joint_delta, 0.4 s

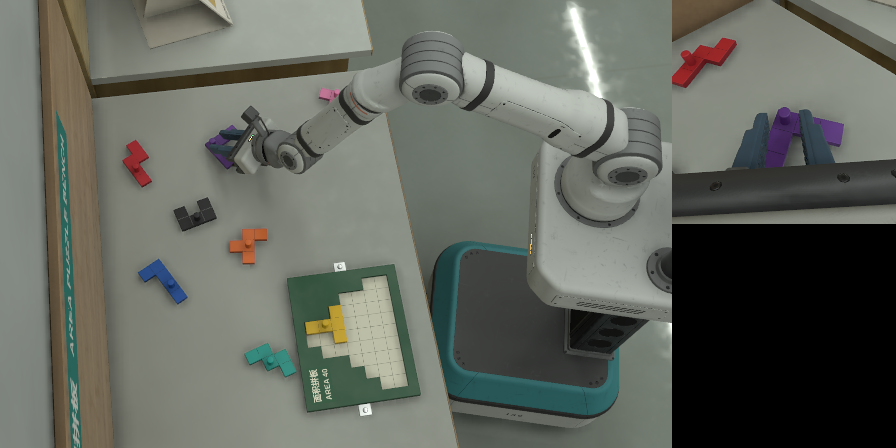R joints -2 61 92 37 -31 160, 801 -50 41, 77 -29 -57, -36 -93 0, 28. Torso joints 588. Base. Camera 540 852 1676, 0 -42 -91, -99 -13 6

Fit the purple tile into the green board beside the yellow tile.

R508531452502514490492 B500500500
